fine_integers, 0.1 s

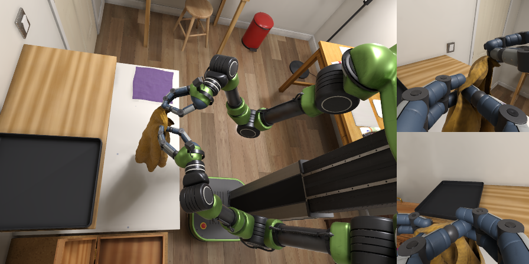R 591 -175 1394, 89 33 -31, 35 -94 -1, 0, tips 0 2 139, 12 0 143, -12 4 145. L 587 -108 1361, 67 -72 -15, -73 -68 0, 0, tips 0 5 146, 12 -5 148, -12 -6 147. Base. Camera 649 195 2041, -23 -40 -89, -97 -1 25
59081,-17522,139416,-23495,-4117,-17007,0,0,207,13939,1151,47,14323,-1152,375,14546,58660,-10811,136079,18873,-8248,16195,0,0,539,14636,1151,-524,14751,-1152,-639,14741,0,0,0

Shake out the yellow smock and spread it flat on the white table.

59157,-17664,139133,-23318,-4392,-17006,0,0,1702,12920,1152,-1398,13524,-1151,-1520,13453,58682,-10242,137546,18580,-9722,14661,0,0,-2733,12406,1151,1947,13331,-1151,1927,13328,0,1,0
